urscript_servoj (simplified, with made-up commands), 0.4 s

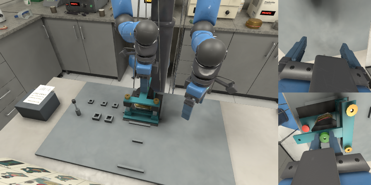R joints -30 16 96 0 -112 -60, 467 6 1012, 1 0 -100, 100 0 1, 26. L joints -2 17 93 0 -109 -115, 530 196 999, 0 0 -100, -88 47 0, 94. Torso joints 824. Base. Camera 958 93 1445, -71 -16 -68, -21 98 -1
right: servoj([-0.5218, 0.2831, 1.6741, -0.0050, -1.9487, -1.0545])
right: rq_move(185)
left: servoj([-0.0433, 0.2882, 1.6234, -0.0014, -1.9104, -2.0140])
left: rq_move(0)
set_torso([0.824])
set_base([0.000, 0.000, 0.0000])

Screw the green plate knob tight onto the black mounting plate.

right: servoj([-0.5198, 0.2799, 1.6652, -0.0025, -1.9394, -0.0959])
right: rq_move(206)
left: servoj([-0.0432, 0.2905, 1.6202, -0.0013, -1.9101, -2.0141])
